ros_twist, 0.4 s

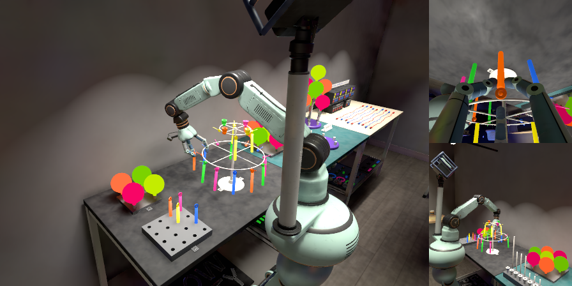R 535 56 956, -29 -25 -92, 21 -96 20, 43, tips 0 -14 146, 13 8 147, -52 30 147. Base. Camera -385 866 1579, 63 -65 -42, -70 -71 4

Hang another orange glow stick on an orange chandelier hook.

twist: {linear: {x: -0.033, y: -0.034, z: -0.026}, angular: {x: 0.01, y: -0.01, z: 0.00}}
gripper: {position: 0.028}
thumb: {thumb_x: 0.000, thumb_y: 0.000, thumb_z: 0.000}
index: {index_x: 0.000, index_y: 0.000, index_z: 0.000}
middle: {middle_x: 0.000, middle_y: 0.000, middle_z: 0.000}
cmd_vel: {linear: {x: 0.000, y: 0.000}, angular: {z: 0.000}}
